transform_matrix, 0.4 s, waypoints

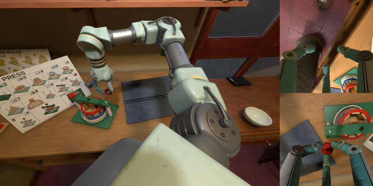R 448 -238 213, 0 -1 -100, 100 -9 0, 25, tips 0 -19 146, 19 11 147, -18 11 146. L 473 295 218, 0 0 -100, 98 18 0, 60, tips 0 38 147, 33 -19 147, -33 -19 146. Base. Head -49 46. Camera 79 -61 586, 45 -53 -72, -76 -65 0
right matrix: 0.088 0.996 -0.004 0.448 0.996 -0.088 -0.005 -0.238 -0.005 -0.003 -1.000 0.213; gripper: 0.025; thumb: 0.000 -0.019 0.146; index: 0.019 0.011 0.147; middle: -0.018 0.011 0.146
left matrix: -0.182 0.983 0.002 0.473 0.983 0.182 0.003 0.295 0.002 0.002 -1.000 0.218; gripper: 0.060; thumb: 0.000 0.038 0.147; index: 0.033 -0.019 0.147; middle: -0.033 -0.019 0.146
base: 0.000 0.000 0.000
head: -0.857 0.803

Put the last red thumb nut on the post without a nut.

right matrix: -0.274 0.962 0.002 0.451 0.962 0.274 -0.001 -0.207 -0.001 0.001 -1.000 0.186; gripper: 0.010; thumb: 0.000 -0.007 0.141; index: 0.002 0.001 0.138; middle: -0.001 0.003 0.138
left matrix: -0.182 0.983 0.002 0.472 0.983 0.182 0.002 0.295 0.002 0.002 -1.000 0.218; thumb: 0.000 0.039 0.147
